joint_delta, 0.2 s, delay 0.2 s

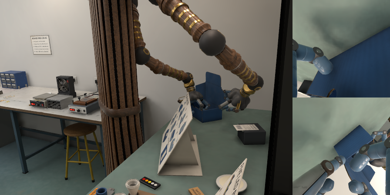R joints 86 60 -124 87 110 -56 -101, 477 -335 117, 0 70 -71, -1 71 70, 15, tips 0 0 179, 34 0 132, 0 35 132, -35 0 135. L joints 75 -44 -54 92 -8 -75 -121, 406 -129 15, 3 -48 -88, 14 87 -48, 10, tips 0 -4 176, 34 0 132, 0 -34 132, -34 0 132. Torso joints 615. Base. Camera -517 -1513 629, 35 90 -27, 92 -38 -5

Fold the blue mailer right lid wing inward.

R434478571450566467503499t500500500i500500500m500500500r500500497 L500502501495497507500529t500529512i500500500m500500500r500500500 T498 B500500500
